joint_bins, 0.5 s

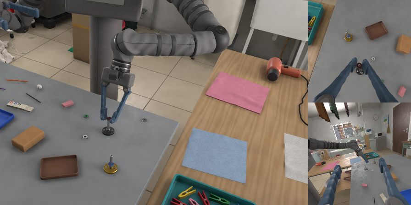R joints -16 26 39 137 -93 94 -72, 342 -238 1086, 42 91 -7, 91 -42 -3, 124. L joints 66 39 -79 112 -158 93 28, 561 115 876, 42 -12 -90, -28 -96 0, 17. Camera 1353 231 1539, -81 3 -59, -6 99 12

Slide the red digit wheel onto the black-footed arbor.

128 128 128 128 128 128 128 255 127 129 117 136 121 124 142 0
